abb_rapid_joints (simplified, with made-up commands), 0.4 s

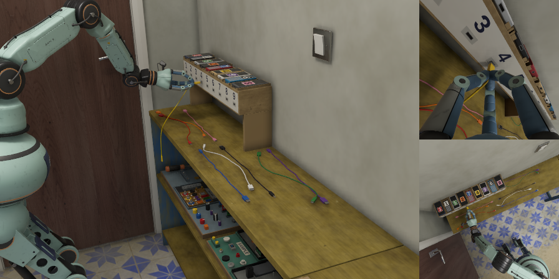R joints -28 53 88 48 -55 39, 704 222 939, 95 -17 -24, -6 -91 41, 0, tips 0 -6 148, 5 3 147, -6 5 147. Torso joints 277. Base. Camera -35 -1587 1460, 38 85 -37, 90 -43 -5
MoveAbsJ [-27.8,53.4,88.3,48.0,-54.8,38.8], v10, fine, tool0;
g_MoveTo 0.0;
Set_thumb [0.0,-6.2,147.6];
Set_index [5.3,3.4,146.9];
Set_middle [-6.4,5.4,147.1];
Set_torso [276.8];
Set_base [0.0,0.0,0.0];

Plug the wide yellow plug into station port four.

MoveAbsJ [-27.3,54.1,86.6,48.0,-53.9,38.2], v20, fine, tool0;
Set_thumb [0.0,1.6,143.7];
Set_index [-2.9,-1.7,141.8];
Set_middle [1.6,-0.5,142.5];
Set_base [0.2,0.2,0.0];
